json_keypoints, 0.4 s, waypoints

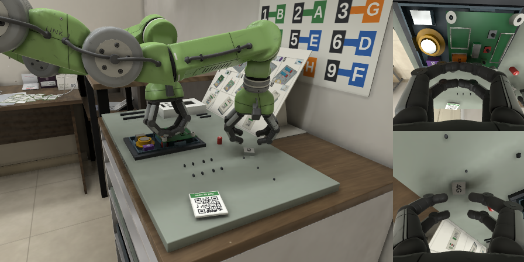R 657 -171 908, 10 18 -98, -87 49 0, 34, tips 18 -25 131, 18 25 131, -18 24 130, -18 -25 130. L 460 -92 921, 2 -20 -98, 100 5 1, 0, tips 18 7 131, 18 -5 131, -18 -6 131, -18 6 131. Base. Camera 272 -703 1184, 37 85 -36, 92 -40 1
{"right": {"points": [645.0, -191.8, 1025.4, 680.1, -184.0, 907.8, 633.2, -157.6, 907.9], "thumb": [18.4, -25.0, 130.6], "index": [18.4, 24.8, 130.7], "middle": [-18.4, 24.4, 130.3], "ring": [-18.4, -24.5, 130.3]}, "left": {"points": [457.8, -67.6, 1038.3, 469.9, -91.4, 920.9, 449.9, -92.5, 920.8], "thumb": [18.0, 7.0, 130.7], "index": [18.4, -5.2, 130.9], "middle": [-18.4, -6.2, 131.3], "ring": [-18.4, 6.1, 131.3]}, "base": [0.0, 0.0, 0.000]}

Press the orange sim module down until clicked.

{"right": {"points": [644.5, -191.6, 1025.8, 679.5, -183.8, 908.1, 632.8, -157.5, 908.2], "thumb": [18.4, -24.9, 130.6], "index": [18.4, 24.3, 130.3], "middle": [-18.4, 24.7, 130.2], "ring": [-18.4, -24.9, 130.2]}, "left": {"points": [454.7, -66.8, 1018.9, 466.7, -90.6, 901.5, 446.6, -91.7, 901.4], "thumb": [18.4, 0.9, 126.3], "index": [18.4, 6.1, 124.3], "middle": [-18.4, 5.9, 124.2], "ring": [-18.4, -6.0, 124.3]}, "base": [0.0, -0.1, 0.000]}
